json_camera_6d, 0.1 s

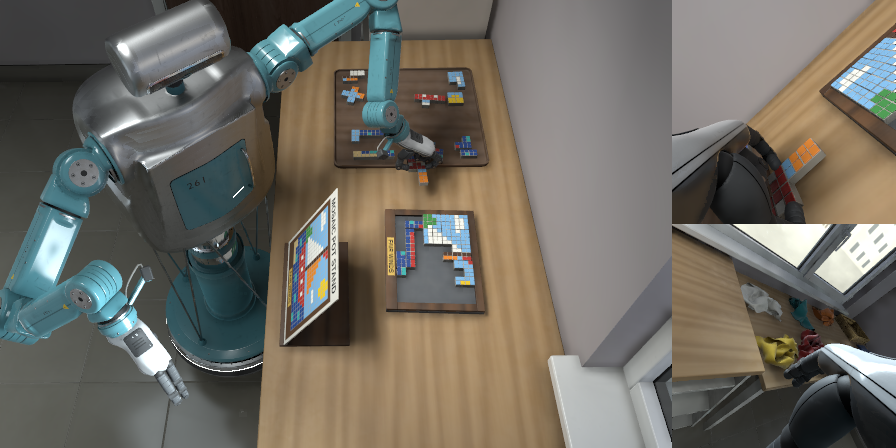R -315 271 1124, 1 58 82, 65 62 -45, 96, tips 15 -12 123, 21 106 124, 4 106 125. L 215 -144 1623, 1 57 82, -100 4 -1, 26, tips 16 -18 107, 16 -73 108, 6 -45 63. Base. Camera 1299, -2 -58 -82
{"right": {"position": [-0.315, 0.271, 1.124], "rotation": [0.761, -0.536, 0.366, 0.649, 0.616, -0.447], "gripper": 0.096, "thumb": [0.015, -0.012, 0.123], "index": [0.021, 0.106, 0.124], "middle": [0.004, 0.106, 0.125]}, "left": {"position": [0.215, -0.144, 1.623], "rotation": [0.044, 0.820, -0.571, -0.999, 0.043, -0.015], "gripper": 0.026, "thumb": [0.016, -0.018, 0.107], "index": [0.016, -0.073, 0.108], "middle": [0.006, -0.045, 0.063]}, "base": [0.000, 0.000, 0.000]}

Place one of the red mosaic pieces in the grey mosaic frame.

{"right": {"position": [-0.316, 0.271, 1.124], "rotation": [0.761, -0.536, 0.365, 0.648, 0.616, -0.448], "gripper": 0.096, "thumb": [0.015, -0.012, 0.123], "index": [0.021, 0.106, 0.124], "middle": [0.004, 0.106, 0.125]}, "left": {"position": [0.209, -0.114, 1.600], "rotation": [0.042, 0.816, -0.576, -0.999, 0.043, -0.012], "gripper": 0.011, "thumb": [0.017, -0.029, 0.104], "index": [0.018, -0.062, 0.104], "middle": [0.006, -0.045, 0.063]}, "base": [0.000, 0.000, 0.000]}
